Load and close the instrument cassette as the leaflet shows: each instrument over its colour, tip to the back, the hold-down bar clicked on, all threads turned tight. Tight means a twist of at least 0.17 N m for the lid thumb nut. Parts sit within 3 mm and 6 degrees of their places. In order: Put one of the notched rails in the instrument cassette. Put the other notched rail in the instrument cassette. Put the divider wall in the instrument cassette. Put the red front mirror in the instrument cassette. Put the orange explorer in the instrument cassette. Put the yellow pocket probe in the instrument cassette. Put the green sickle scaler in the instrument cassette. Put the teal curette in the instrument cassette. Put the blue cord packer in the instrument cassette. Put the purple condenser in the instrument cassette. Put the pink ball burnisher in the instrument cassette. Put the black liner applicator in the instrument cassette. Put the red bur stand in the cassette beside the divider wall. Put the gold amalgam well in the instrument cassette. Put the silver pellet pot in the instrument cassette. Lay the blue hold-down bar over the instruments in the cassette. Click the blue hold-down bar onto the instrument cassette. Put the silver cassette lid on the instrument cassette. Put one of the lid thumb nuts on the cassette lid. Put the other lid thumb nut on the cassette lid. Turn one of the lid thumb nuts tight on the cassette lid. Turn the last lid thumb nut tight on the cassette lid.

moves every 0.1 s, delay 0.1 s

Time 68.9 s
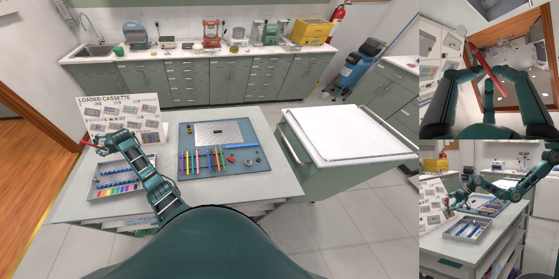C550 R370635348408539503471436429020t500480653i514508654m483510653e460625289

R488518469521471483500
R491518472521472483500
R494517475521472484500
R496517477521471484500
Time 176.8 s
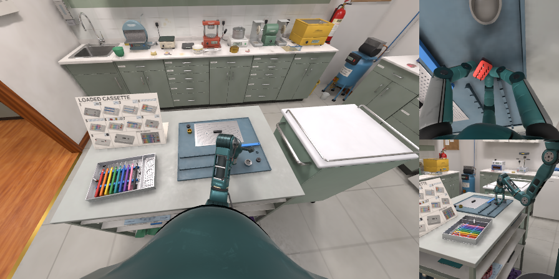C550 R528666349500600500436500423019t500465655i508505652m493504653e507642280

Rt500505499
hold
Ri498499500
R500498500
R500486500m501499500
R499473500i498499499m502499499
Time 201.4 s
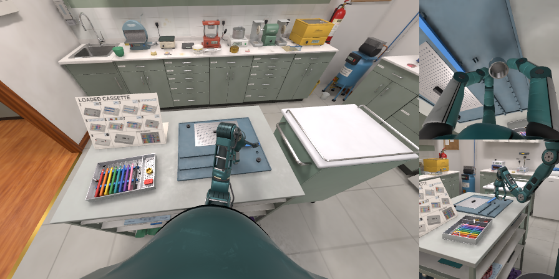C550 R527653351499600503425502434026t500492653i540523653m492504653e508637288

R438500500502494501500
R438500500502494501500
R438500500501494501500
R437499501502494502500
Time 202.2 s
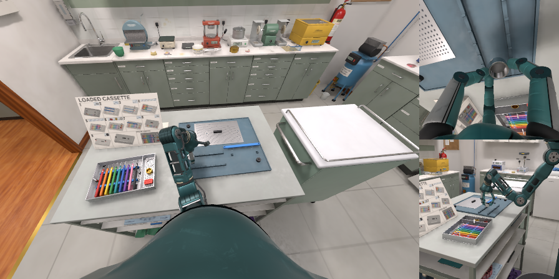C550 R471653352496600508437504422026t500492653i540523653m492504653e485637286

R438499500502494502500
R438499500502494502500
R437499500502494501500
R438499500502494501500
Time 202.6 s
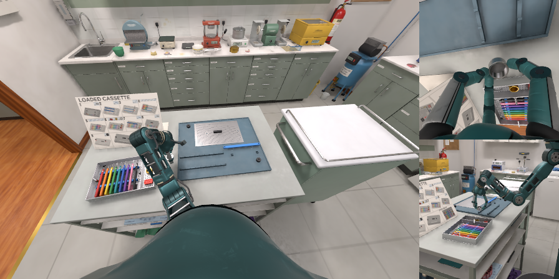C550 R444653353494599511445506417026t500492653i540523653m492504653e472633286

R440499500502494502500
R450500500502495502500
R463500500502497501500
R481499501501498501500
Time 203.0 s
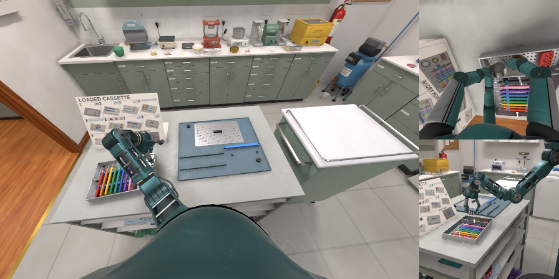C550 R420653353492599513451508413026t500492653i540523653m492504653e459626287

R494498501
hold
hold
hold
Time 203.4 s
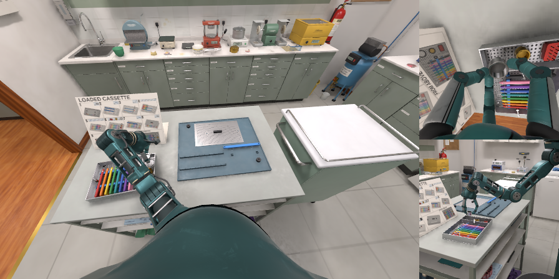C550 R416653353491599513452508412026t500492653i540523653m492504653e456623288

hold
R501506500
R501512500
R501514500
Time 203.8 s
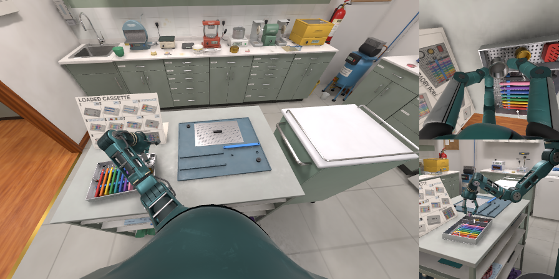C550 R417655353491599513452508412026t500492653i540523653m492504653e457624287

R501513500
R501512499
R500511500
R500510500
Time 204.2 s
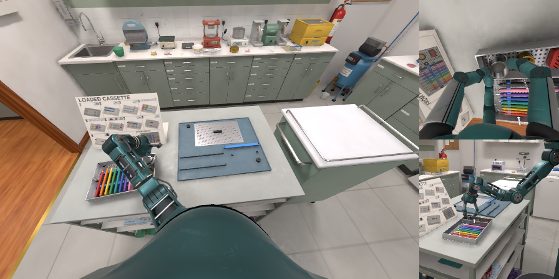C550 R417660353491599513452508412026t500492653i540523653m492504653e458626286

R500509500
R500506500500500499500
R500504500
R500503500
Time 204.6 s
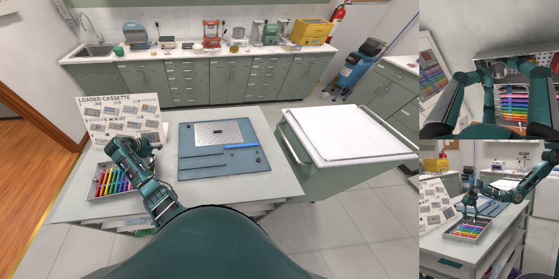C550 R417664353492599513452508412026t500492653i540523653m492504653e459626286

hold
hold
R501500500
hold
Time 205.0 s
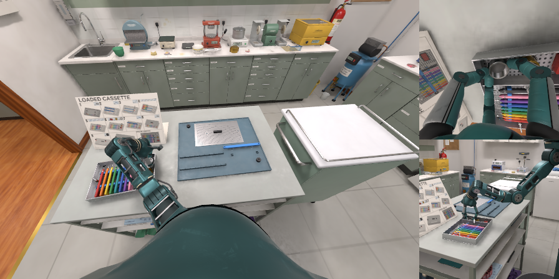C550 R417665353492599513452508412026t500492653i540523653m492505653e459626286

hold
Rt500500499i506503500m501499499
Ri507504500m502499499
Ri507504500
R500500499i503501500
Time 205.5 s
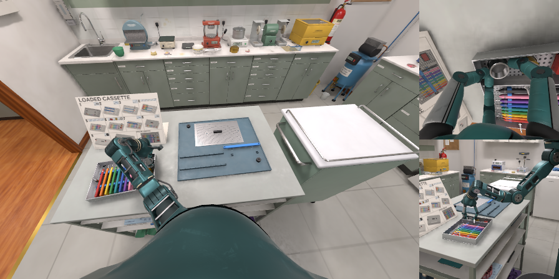C550 R417665353492599513452508412028t500491652i543525653m492504653e459626286

Ri499499500m503499499
Rt500500501i497498500
Rm503498499
Rt500501500
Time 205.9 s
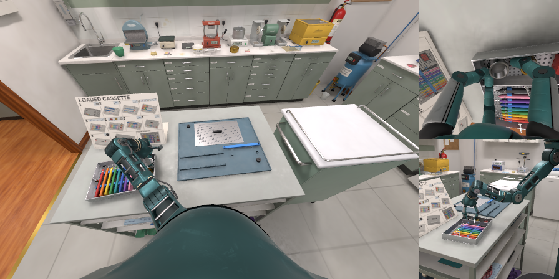C550 R417665353492599513452508412030t500491652i545526653m493504653e459626285

Rm503498498
hold
Rm502499498
hold
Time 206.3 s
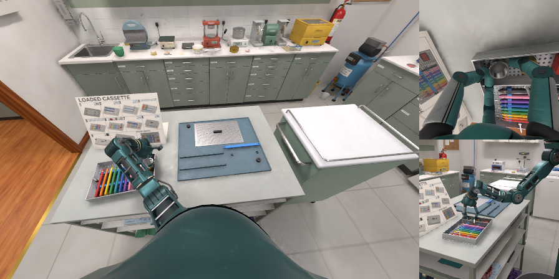C550 R417665353492599513452508412028t500491653i543525653m493504652e459626285

Rm501499499
R500499500
R500497501m501499500
R500492501
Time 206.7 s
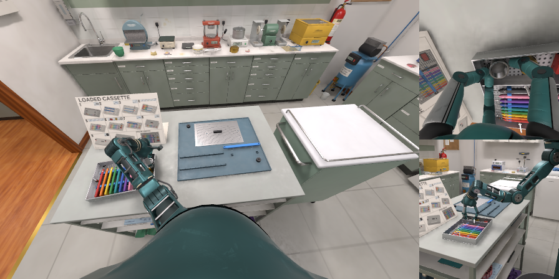C550 R417664353492599513452508412028t500491653i543525653m493504652e459626285

R500488501m501500500
R500482500
R500479500
R500486500
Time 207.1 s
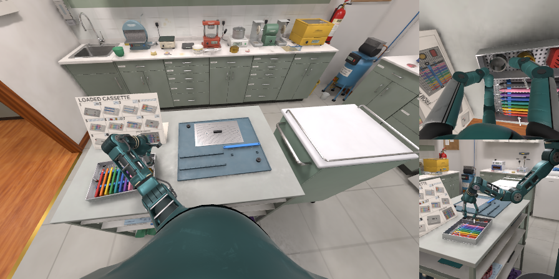C550 R417658353492599513452508413028t500491653i543525653m493504653e458625287

R500495500
hold
hold
Rt500500501m499500500
Rt500490504i504503501m491505504
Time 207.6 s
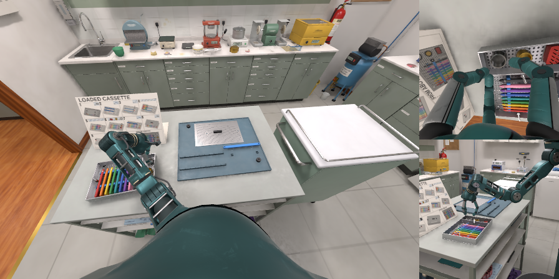C550 R417656353492599513452508412028t500491653i543525653m493504653e457624287

Rt500465507i514508502m469518507
Rt500444504i524514501m448530504
Rt500444498i525514498m444532496
Rt500455492
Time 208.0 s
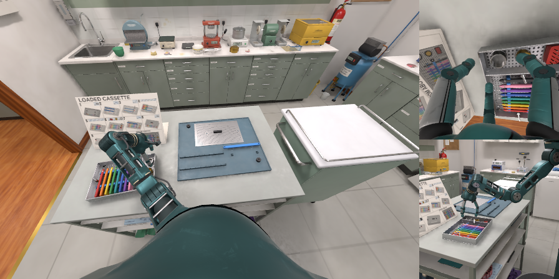C550 R417656353492599513452508412098t500449660i561535655m457525660e457624287

Rm479512493
Rt500488496
hold
Rt500501500
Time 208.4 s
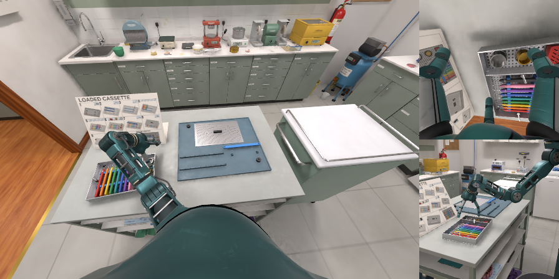C550 R417656353492599513452508412148t500415652i572542652m428542653e457624287

Rt500501500
R500499500t500507500i497498500m503498500
R500494500t500511500i492496500m508496500
R502490500t500512500i489494500m511494500
R511491502499501501500t500510500i490494500m510494500
